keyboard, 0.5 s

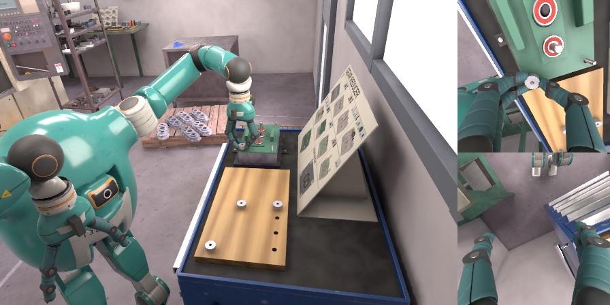R -303 461 388, 0 100 0, 60 0 80, 126, tips 0 -75 146, 12 74 147, -12 74 147. L 3 495 850, 0 100 0, 82 0 -57, 15, tips 0 16 145, 12 -17 146, -12 -15 146. Base. Camera 1534, -4 52 85, 100 8 0

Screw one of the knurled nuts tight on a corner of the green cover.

L> a2 e59 x15 thumb 0 1 0
